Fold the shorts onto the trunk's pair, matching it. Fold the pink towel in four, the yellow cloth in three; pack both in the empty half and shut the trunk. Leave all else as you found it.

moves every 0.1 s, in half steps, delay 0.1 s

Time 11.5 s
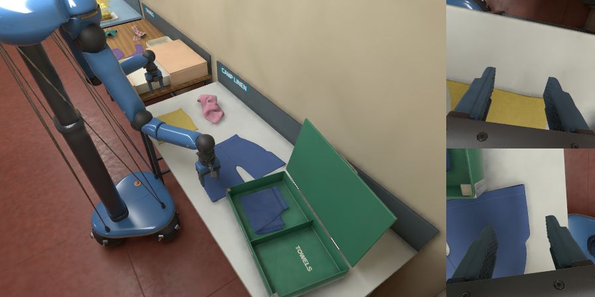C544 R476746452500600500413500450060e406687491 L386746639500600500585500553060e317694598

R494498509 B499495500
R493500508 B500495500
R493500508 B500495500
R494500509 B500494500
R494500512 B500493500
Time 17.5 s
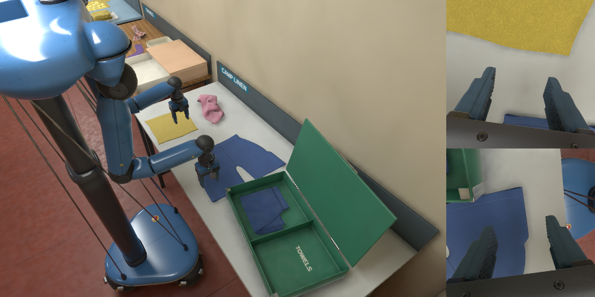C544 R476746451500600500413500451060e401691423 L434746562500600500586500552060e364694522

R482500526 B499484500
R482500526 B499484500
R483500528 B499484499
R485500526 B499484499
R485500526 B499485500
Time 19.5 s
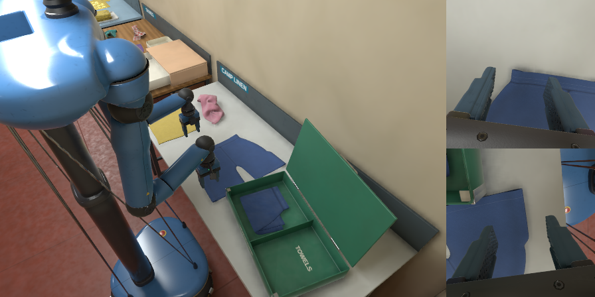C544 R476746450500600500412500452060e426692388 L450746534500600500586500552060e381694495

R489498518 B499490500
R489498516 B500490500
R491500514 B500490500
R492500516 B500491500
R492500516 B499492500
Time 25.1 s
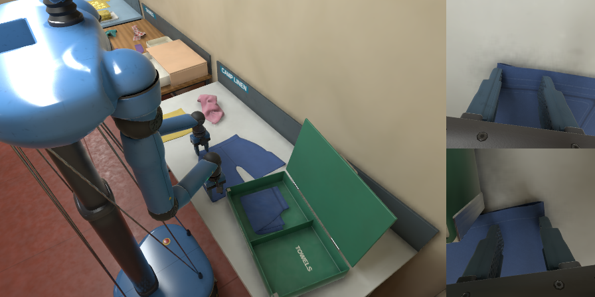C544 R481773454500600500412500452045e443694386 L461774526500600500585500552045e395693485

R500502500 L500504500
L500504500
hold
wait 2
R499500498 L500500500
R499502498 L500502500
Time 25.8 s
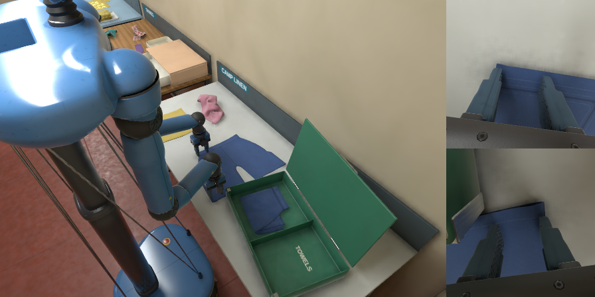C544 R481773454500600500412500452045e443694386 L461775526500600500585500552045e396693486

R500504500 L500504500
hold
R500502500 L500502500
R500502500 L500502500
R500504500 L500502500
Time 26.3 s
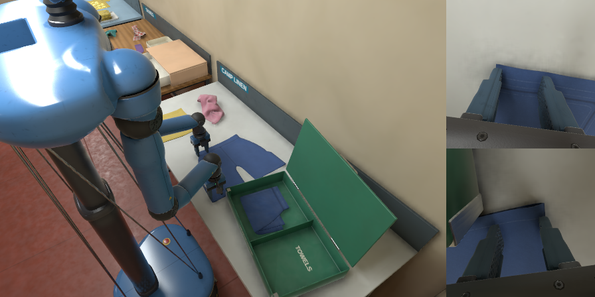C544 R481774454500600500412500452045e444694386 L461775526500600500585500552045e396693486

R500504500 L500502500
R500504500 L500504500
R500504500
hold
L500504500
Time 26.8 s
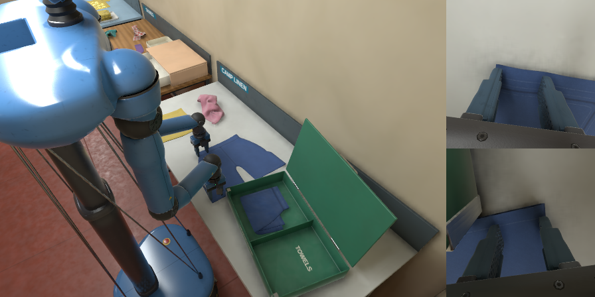C544 R481775454500600500412500452045e444694386 L461776526500600500585500552045e396693486

R501502502
L500506500
R500502500
L500504500
R500502500
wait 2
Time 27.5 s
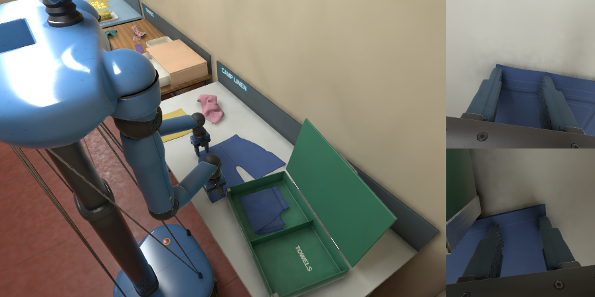C544 R481776454500600500412500452045e444694387 L461776526500600500585500552045e396693486

hold
hold
R501502502
R501504502
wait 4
R500502500500500500490 L499504498501500502490
R500504500500500500490 L499504498501500502490
R500504500500500500490 L500506500500500500490
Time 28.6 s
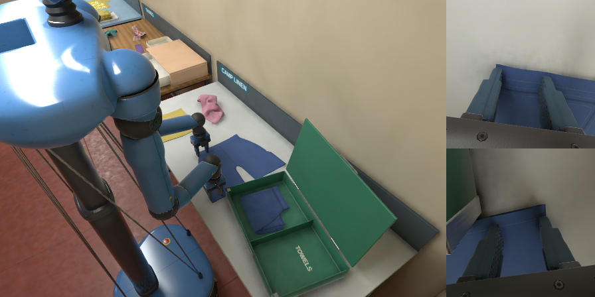C544 R481776454500600500412501453045e444694387 L461776526500600500585500552045e396693486

hold
R500502500498500501497
R500504500 L499504498498500501497
hold
L497506500
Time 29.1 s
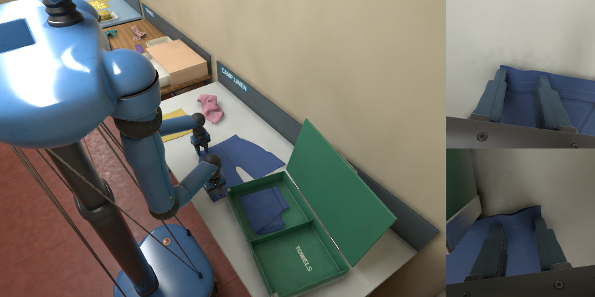C544 R481776454500600500412500453035e444694387 L461776526500600500585500552035e396693486

hold
R499502498
hold
R499504498
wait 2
R499504498500500500490 L499506498500500500490
R499504498500500500490 L499506498500500500490
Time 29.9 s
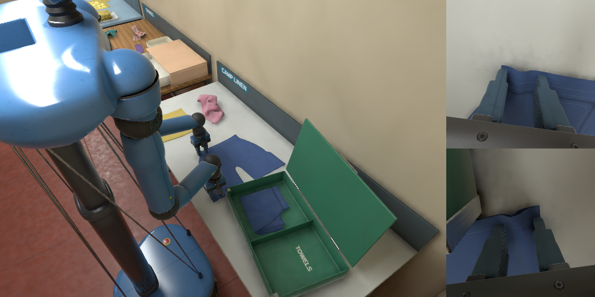C544 R481776454500600500412500453032e444694387 L461776526500600500585500552033e396693486

R499504498498500501490 L497506500501500502490
hold
L499506498498500501497
hold
hold
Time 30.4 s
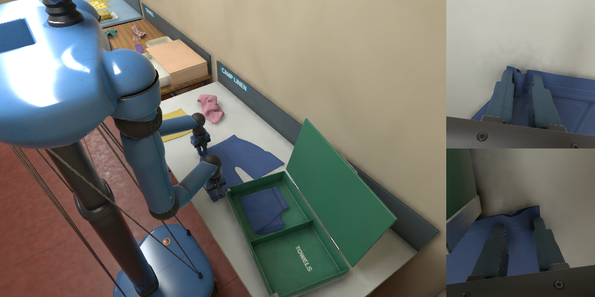C544 R481776454501600500412501453032e444694387 L461776525500600500585499552021e396693486

R500504500500500500496
L497504500
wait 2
R499502498
L498506501
hold
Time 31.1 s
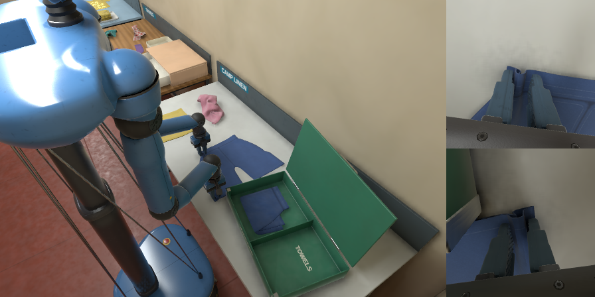C544 R481776454501600500412501453021e444694387 L461776526500600500585500552021e396693486

hold
R500504500498500501490 L500506500501500502490
R500504500498500501490 L500504500501500502490
R500504497500500500490 L498504501500500500490
hold
R499504498498500501494 L497506500500500500491
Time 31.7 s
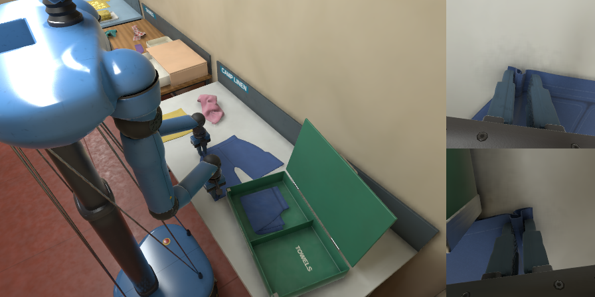C544 R481776454501600501412501452012e444694387 L461776526501600500585500552012e396693486

R499504498498500501494 L499506498500500500494
R499504498498500501495 L499506498500500500495
R499504498500500500495
R500504497500500500495
hold
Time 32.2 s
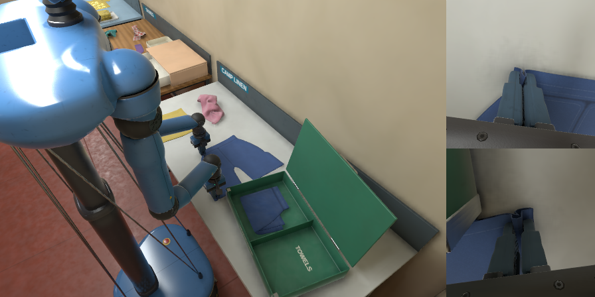C544 R481776454501600501412501452010e444694387 L461776525501600500585499552006e396693486

hold
L498504501
hold
L500506500
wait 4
L498504501
hold
hold
hold
L500506500
hold
hold
R499506498
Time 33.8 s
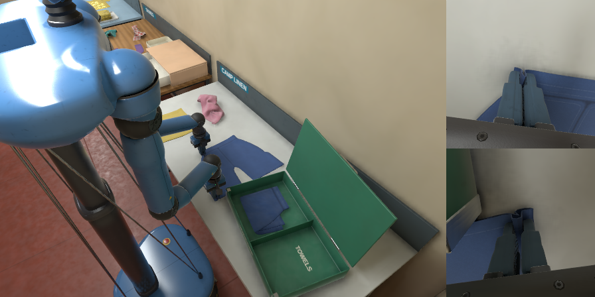C544 R481776454501600501412501452010e444694387 L461776525501600500585499552006e396693486

hold
R500504497
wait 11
R499506498
hold
R500504497
hold
hold
hold
hold
hold
R499506498
hold
hold
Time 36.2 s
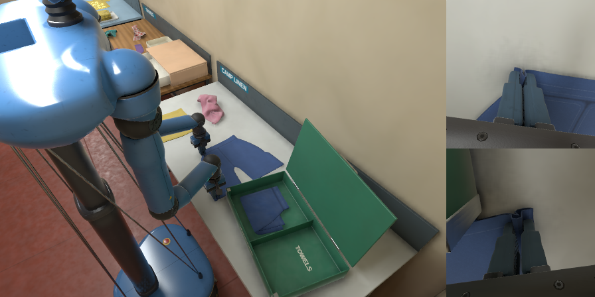C544 R481776454501600501412501452010e444694387 L461776525501600500585499552006e396693486

R500504497
hold
hold
hold
R499506498
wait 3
R493498498 L497500502
R486490498498502501500 L492494503500502503500
R482484499498504501500 L491490504500504503500
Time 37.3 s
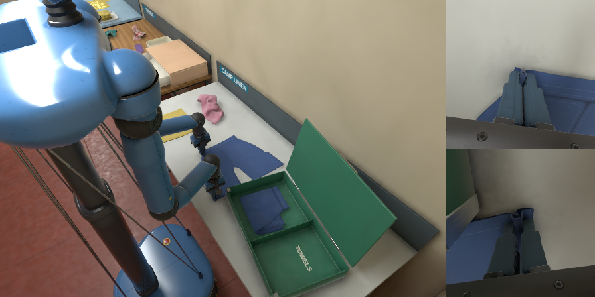C544 R480775454501600500412501453010e444694386 L461775526500600500585500552006e396693486

R482482499 L492488506500504500500
R480482500498504501500 L491486504500504500500
R476482501498504501500 L489484506500506500500
R474482502500504500500 L488486507501506502500
R472484503501506502500 L489488508501506502500
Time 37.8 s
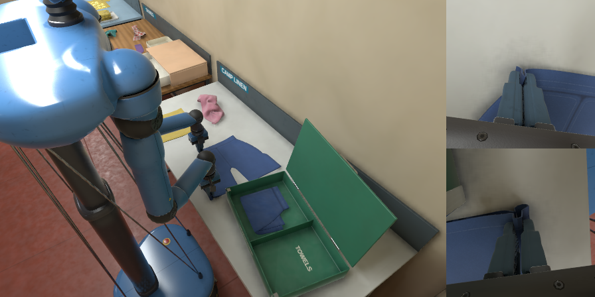C544 R474770454500600499410500456010e443694384 L458772527500600500588500548006e394693485

R469484506501506502500 L487490510500506500500
R466484505500508500500 L483490510500506500500
R464484505498508501500 L481490512500508500490
R463484508498508501500 L481490512500510500500
R462486509500508500500 L481490512500508500500
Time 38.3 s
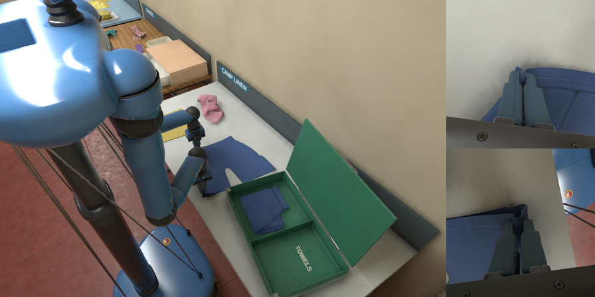C544 R465766456500600499407499462010e443693381 L454769530500600500591501542006e392694484

R460486510500508500500 L480490513500508500500
R461486512501508502500 L480492513501508502500
R463488511501506502500 L481494512501508502500
R463490511498506501500 L482494513500508500500
R466492511498506501500 L481494512500508500500
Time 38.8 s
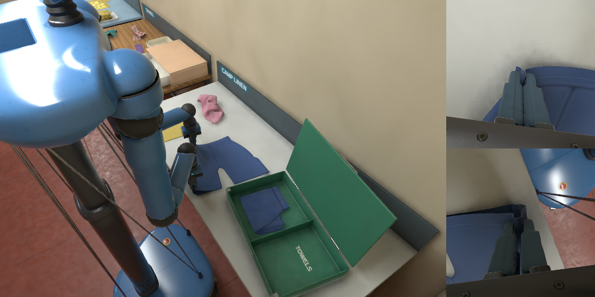C544 R455762459500600500405500469010e444693380 L449767533499600500594501535005e389694483

R468494511500506500500 L481496512500506500500
R468496511500506500500 L483498510500506500500
R470496510500506500500 L484498509500506500500
R473496508501504502500 L486498508
R476498508501504502500 L486498508501504502500
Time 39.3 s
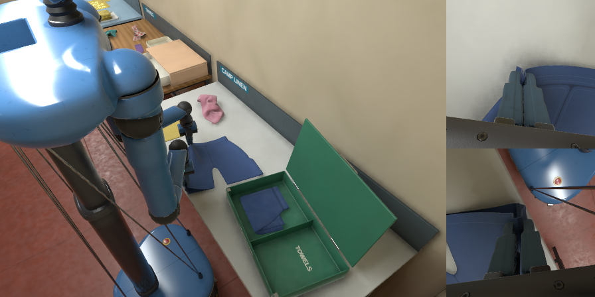C544 R445761462500600500403500474010e446694383 L444766536499600499596501529005e388694481

R479498508500504500500 L489498508501506502500
R486500505 L494500505
L497500502
hold
hold
hold
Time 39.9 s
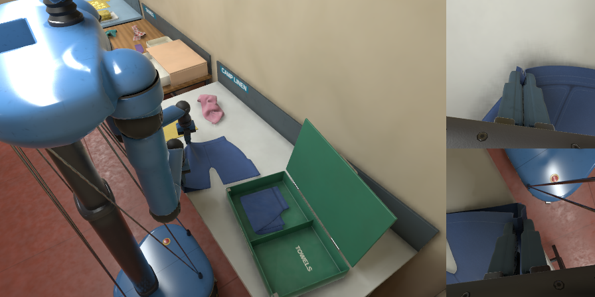C544 R442761463500600500403500476010e446694384 L442766538499600500596501527005e387694481

R510492503 L505498504
R519486508 L509496506
R523484510 L510494507502498499500
R524484512500498500500 L513494508
R524484512 L513494508
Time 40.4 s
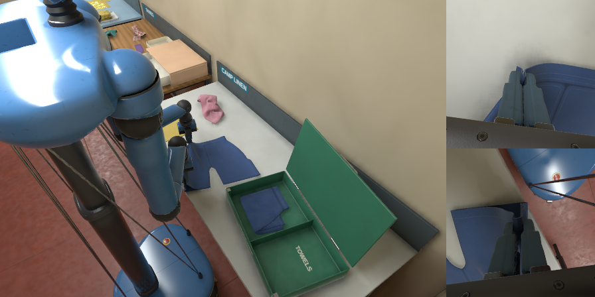C544 R446758465499600500403499476010e446694385 L444765539499600500596501528005e388694482

R526484511500498500500 L513494508
R530484513 L513494508500498500500
R532484513499498498500 L516494508
R532484513 L516494508
R535484513500498500500 L517494510
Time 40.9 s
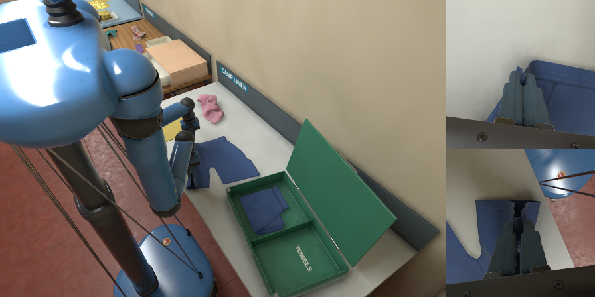C544 R454754468500600499403499474010e445694389 L448763541499600500596501529005e391694485

R539482515 L519494508498498501500
R542484516498498501500 L519492508
R545484516500500503500 L522492509500500503500
R548484514500500503500 L523492508498502504500
R549484515500500503500 L525490506498500504500
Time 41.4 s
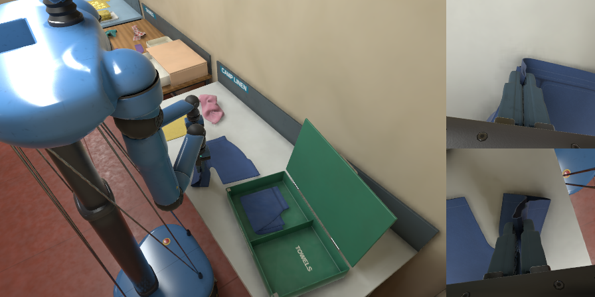C544 R466749473497600499404497473010e447694395 L454761543497600500595503530005e396693489

R549486515498500504500 L524492505500500503500
R551488514 L525494506500500503500
R551490514498500501500 L523496508498500504500
R548496514498500504500 L523498508499500506500
R546498515498500507500 L522500506498500507500
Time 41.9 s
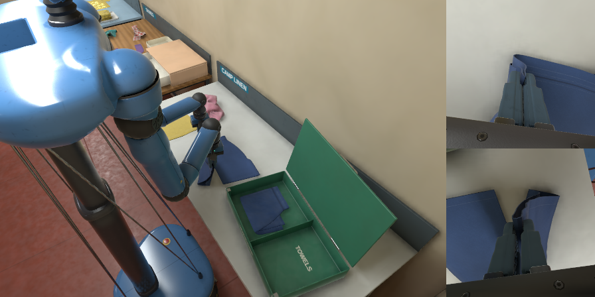C544 R480746477494600498404494473010e451693404 L460760545494600498595507530005e403691494

R546502515498500507500 L519502506498500507500
R545504513498500507500 L519502506498500507500
R541506511498500507500 L519502506498500507500
R537508512498500507500 L518504507498500507500
R534510512499500506500 L516504505498502507500
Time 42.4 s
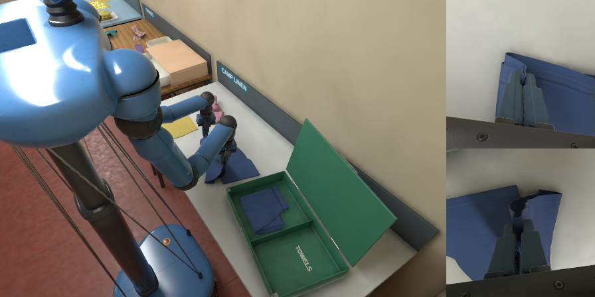C544 R492747480487599495405486473010e459690413 L466761547487599496594514530005e411688500

R533510510499500506500 L516504505498502507500
R532510509499500506500 L514504505499500506500
R530510507499502506500 L512504503499500506500
R526512508498500504500 L512506503499500506500
R526512508498500504500 L514504505499500506500
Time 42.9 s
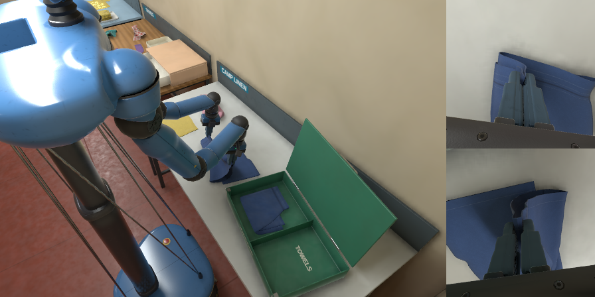C544 R501751483481598494406480474010e466686420 L470762548481598494594520529005e419684504

R526512508498500504500 L511506504498500504500
R522510506498500504500 L510506503498500504500
R512506503
hold
R499498498502500499500
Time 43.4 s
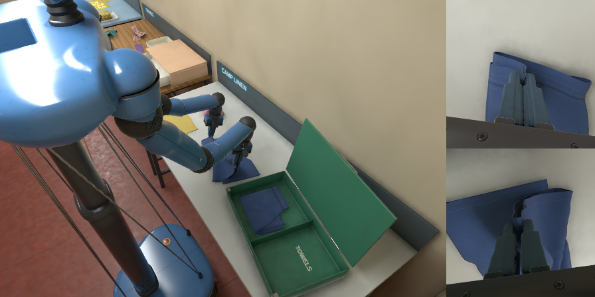C544 R506753485477597492406476474010e472682426 L472764549477597493593524529005e425680508

hold
hold
hold
L501500502
R503502500
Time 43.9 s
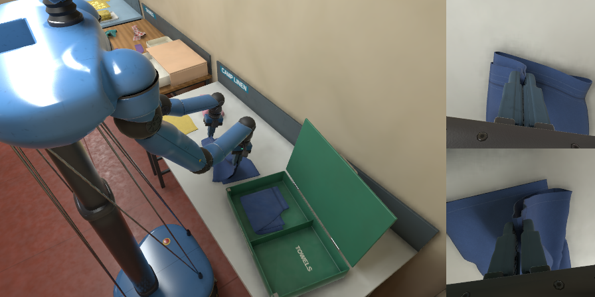C544 R506753485478597493406477474010e472682426 L472764549478597493593523529005e425680508

R507508502500500503500 L503502500500500503500
R512514503499500506500 L506504501499500506500
R517516502498500507500 L508506501498500507500
R520520503498500507500 L511508502498502507500
R524524505498500507500 L512510503499502508500
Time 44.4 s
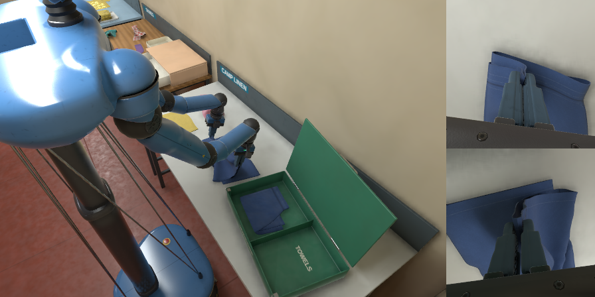C544 R509757485474596492408472474010e476679429 L474765549474596492592527528005e429677511

R521522504498500507500 L508508501499500508500
L504502499
hold
R499498498
hold
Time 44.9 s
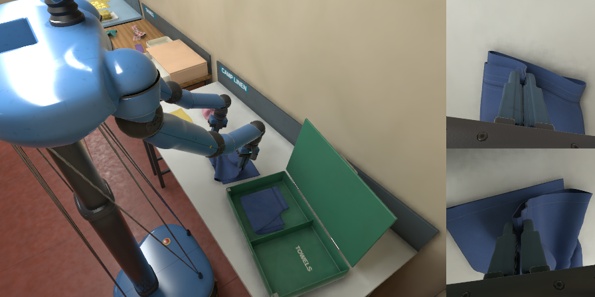C544 R512760486470595490409468474009e483672435 L476766549470595491591532528005e437669515

hold
hold
Re496510495 L501498502e495512496
R500498500e494522492 Le486528491
Re492530489 Le482538489
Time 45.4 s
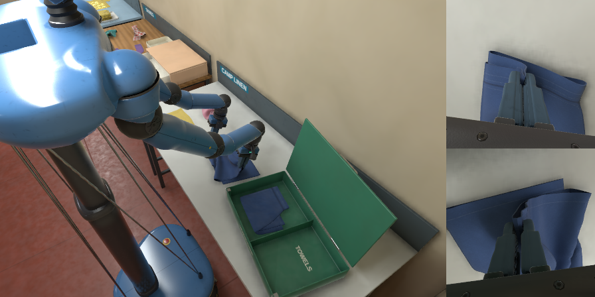C544 R512760486470595491409469474009e483673435 L476766549470595491591531528005e437670515

Re492536489 Le482544489
Re492542489 Le482548489
Re492546489 Le483552488
Re493546490 Le484552489
Re494546492 Le487550492
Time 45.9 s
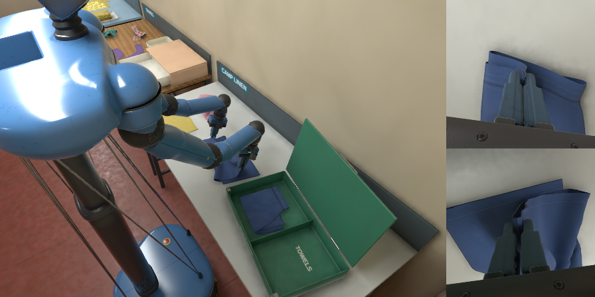C544 R512760486470595491409469474009e480684432 L476766549470595492591531528005e431683511

Re495546494 Le490548493
Re496544495 Le491546494
Re498540497 Le494544495
Re498536497 Le495538496
Re499532498 Le496532498
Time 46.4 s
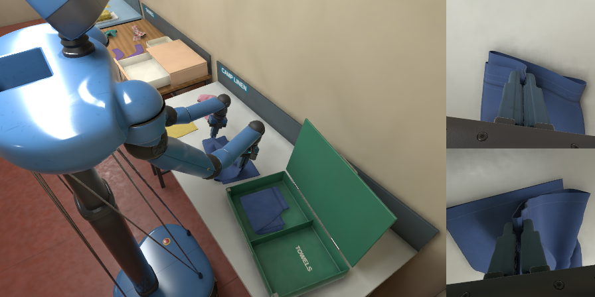C544 R512760486470595491409469474009e479698430 L476766549470595492591531528005e428698509

Re502524499 Le499526498
R500502500e502518499 L499502498e500518500
Re502512499 Le500512500
hold
hold
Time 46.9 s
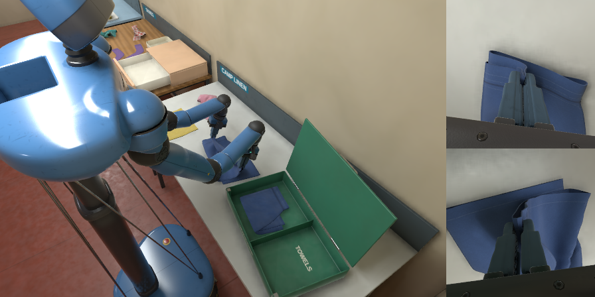C544 R512760486470595490409469474009e479703430 L476766549470595491591531528005e428703509

hold
hold
R511512502499502506500 L506504501498502504500
R522524503499502508500 L511510502497502510500
R528528507499500508500 L514512502497500510500
R526528505498500507500 L514510502499500508500
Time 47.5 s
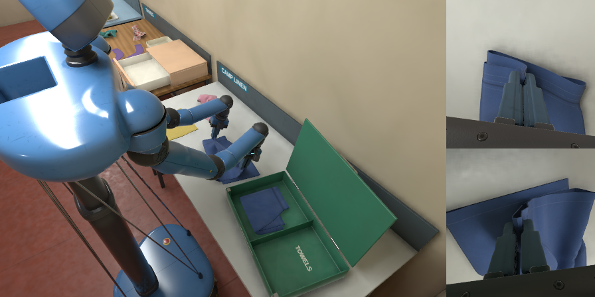C544 R515764487466593490410464475009e482700432 L477768549465593490589536527005e431701510

R522524503498500507500 L511508502498502507500
R520520503499500506500 L508506501498502507500
R518516504499500506500 L506504501499500506500
R514512502498500504500 L506504501499500506500
R507506500
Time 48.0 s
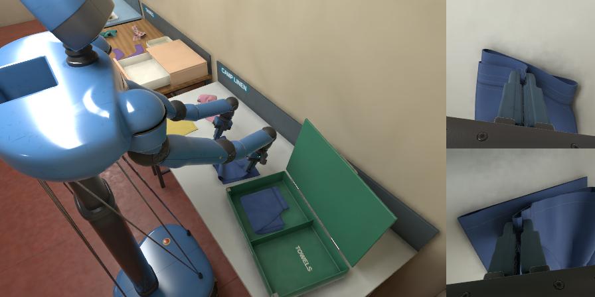C544 R521770488459590488413457476009e493687440 L480770549459591489587542526005e439693514

R502502499500500500500 L501500502
hold
hold
R504498499500500500540 L503496500500500500540
R508496501500500500540 L507494502500500500540
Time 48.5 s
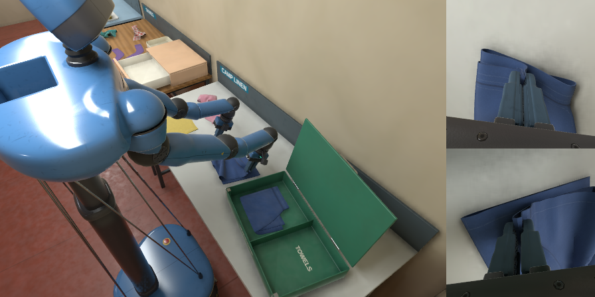C544 R521770488459590488413457476009e496683443 L480770549459590488587543526005e441691515

R511494504500500500540e520460517 L511494504500500500540
R508496501500500500540e524450522 L511494504500500500540
R504494502500500500540e515466514 L508494501500500500540
R500496500500500500536e504488505 L502496499500502500539
Re498498501
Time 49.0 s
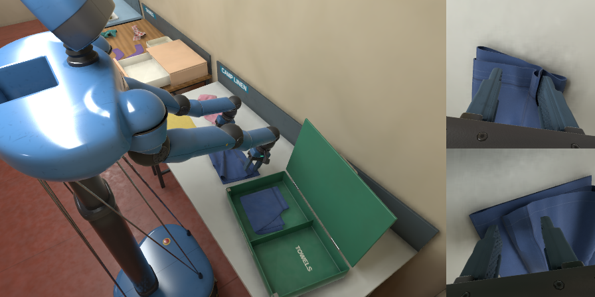C544 R523769488458590488413457476049e500674447 L483769550459590488587543526045e444687517

L499500498
hold
hold
R499506506501500494500e477546482 L500502497502498496500
R494506505501500492500e451588462 L498502494503498490500
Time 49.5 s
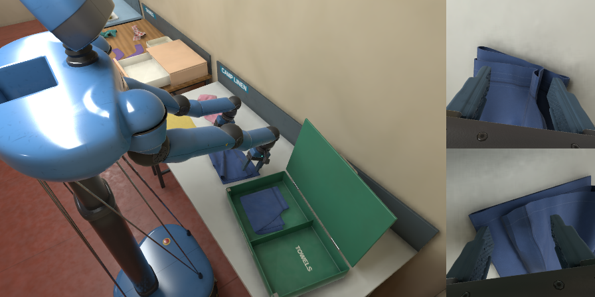C544 R524769489459591488413457476070e500673447 L483769550459590489587543525070e444687517

R482500493503500490500e440600450 L493500490502500489500
R477496490503500488500 L492498489503500488500
R478500491505500484500 L494500489505500484500
R482502496506500481500 L496502488506500481500
R486502498506500481500 L499502488506500481500
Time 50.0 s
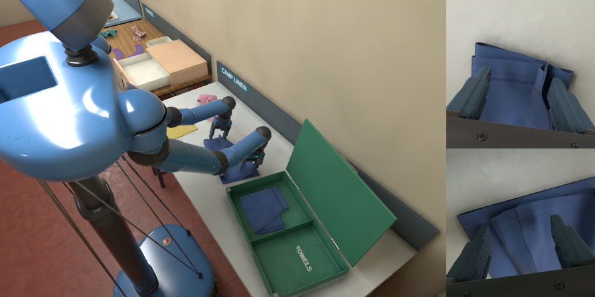C544 R519770488471595492408470474070e486696435 L481769548471596492592530527070e433699510

R489502498506500481500 L503504490506500478500
R492504499506500478500 L504504492506500475500
R493504500506500475500 L506502491508500474500
R496504501508500474500 L507502490510500473500
R501504502507500472500 L510502490508500471500
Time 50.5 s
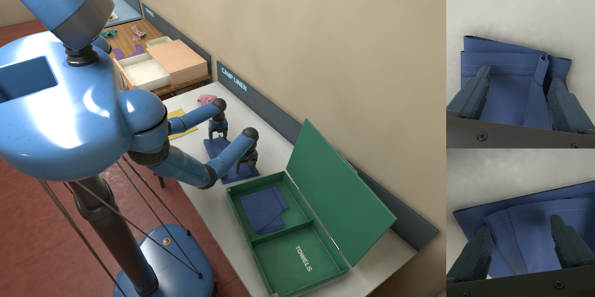C544 R517771488492600497404492473070e474706426 L483770545494600499596506528070e421709503

R504502502507500472500 L512502493507500470500
R508502504508500477500 L519504498506500478500
R514504505505500484500 L525506504504500489500
R525506506503500490500 L532506506
R533508507 L534504509
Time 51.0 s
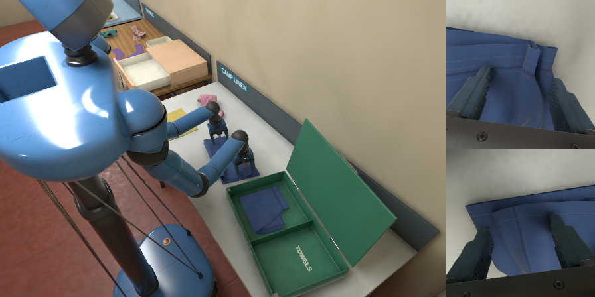C544 R519771489513599503405513473070e466711421 L488771544513599504595486528070e413713497

R534504509 L536500511
R532500509 L533500510
R529498508 L529500508
R526498508 L529498508
R525498506 L528496507
